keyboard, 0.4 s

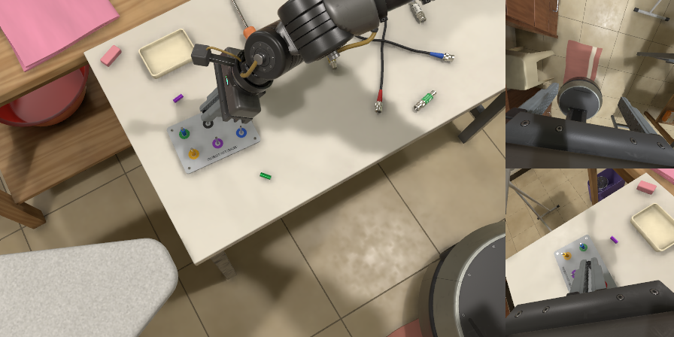R -97 790 359, -57 82 -9, -16 0 99, 7. L 300 724 -232, 0 100 0, -49 0 87, 110. Camera 1671, -2 95 30, 100 2 0

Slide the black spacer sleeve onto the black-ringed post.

R> f5 x7
